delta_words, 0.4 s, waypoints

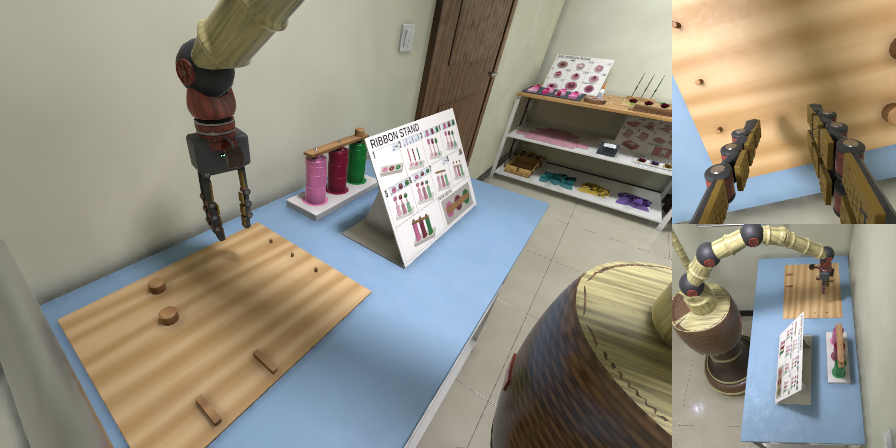R -190 360 531, 1 100 0, -80 1 -60, 45. Base. Camera 1262, 3 55 83, 100 -5 0

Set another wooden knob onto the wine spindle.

R left 86 down 28 near 51 ccw 29 B500500500
